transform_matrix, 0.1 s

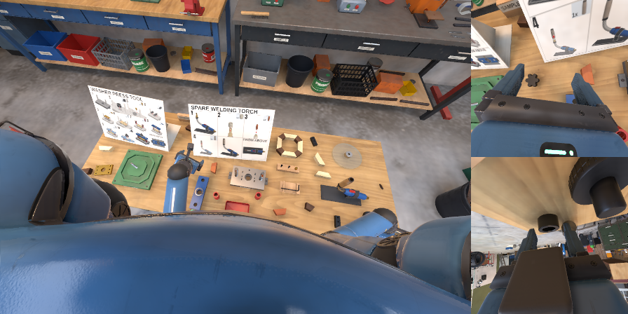R 231 -684 32, -17 -62 -76, 97 -26 0, 55. L 422 283 138, 63 12 -76, -21 -92 -33, 94. Base. Camera 91 11 916, 43 7 -90, 17 -99 0
right matrix: 0.201 0.965 -0.168 0.231 0.737 -0.262 -0.624 -0.684 -0.646 0.002 -0.764 0.032; gripper: 0.055
left matrix: 0.745 -0.211 0.633 0.422 -0.367 -0.922 0.125 0.283 0.557 -0.325 -0.764 0.138; gripper: 0.094
base: 0.000 0.000 0.000

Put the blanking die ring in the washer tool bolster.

right matrix: 0.201 0.965 -0.168 0.231 0.738 -0.262 -0.622 -0.684 -0.645 0.002 -0.765 0.031; gripper: 0.015
left matrix: 0.745 -0.211 0.632 0.422 -0.367 -0.922 0.125 0.282 0.556 -0.326 -0.764 0.138
